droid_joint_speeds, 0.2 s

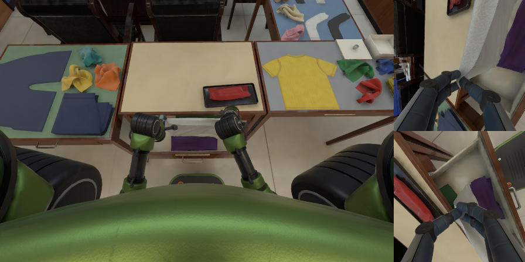R joints -26 -19 129 -37 -72 -127, 421 -140 917, 24 0 -97, -88 42 -22, 0, tips 0 -4 143, 12 4 144, -12 8 146. L joints -13 -21 137 2 -109 18, 411 163 948, 72 0 -69, -69 -9 -72, 0, tips 0 5 146, 12 -6 148, -12 -4 147. Torso joints 659. Base. Head 0 69. Camera 87 0 1638, 36 0 -93, 0 -100 0

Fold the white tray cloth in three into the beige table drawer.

[-0.09, -0.10, 0.12, -0.05, -0.07, 0.06, 1.00, 0.000, 0.000, 0.000, 0.000, 0.000, 0.000, 0.000, 0.000, 0.000, -0.07, -0.16, 0.14, -0.02, 0.05, 0.06, 1.00, 0.000, 0.000, 0.000, 0.000, 0.000, 0.000, 0.000, 0.000, 0.000, 0.000, 0.000, 0.000, 0.00, 0.00, 0.00]
